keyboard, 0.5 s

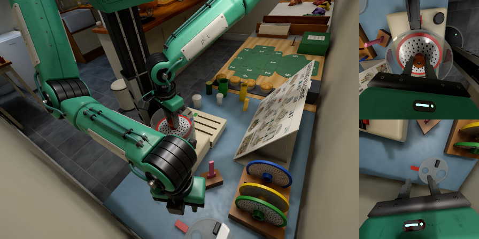R -49 456 157, 0 100 1, 98 0 -18, 44. L -81 423 432, 0 100 0, -65 0 76, 30. Base. Camera 628, -9 69 72, 99 13 0

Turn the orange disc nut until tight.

L> z12
